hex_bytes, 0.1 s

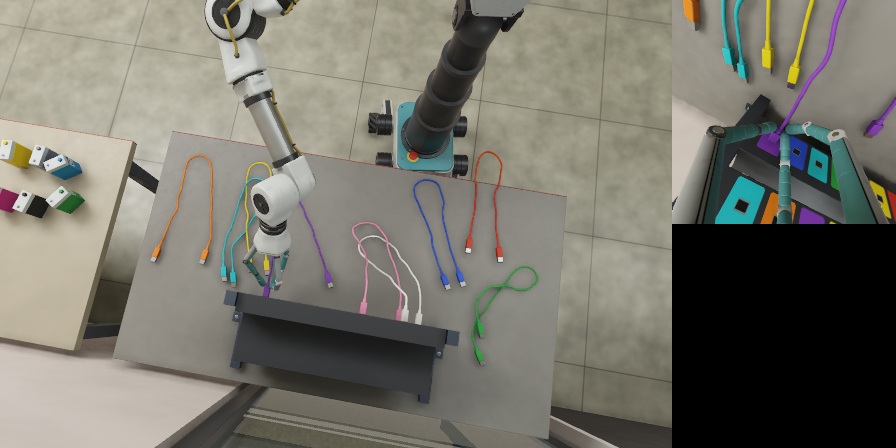R -169 1136 74, -12 81 -57, 99 3 -17, 9, tips 0 -19 199, 8 5 200, -3 3 196. Base. Camera 1218, 0 98 20, 100 0 0

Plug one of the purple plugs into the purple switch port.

800800800800800800E258007A98168008008007F682A805800800800
